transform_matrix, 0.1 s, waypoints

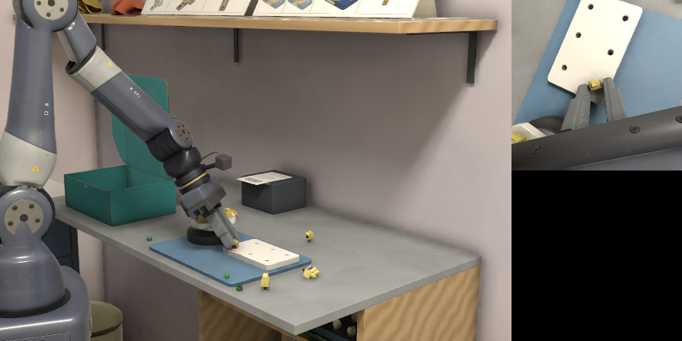R 447 -15 38, 46 -27 -85, -50 -87 0, 20. Camera 72 -1333 480, 30 93 -22, 95 -31 0
matrix: 0.735 -0.502 0.457 0.447 -0.426 -0.865 -0.265 -0.015 0.528 0.001 -0.849 0.038; gripper: 0.020

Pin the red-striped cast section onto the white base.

matrix: 0.731 -0.506 0.459 0.447 -0.432 -0.863 -0.262 -0.015 0.528 -0.007 -0.849 0.037; gripper: 0.019
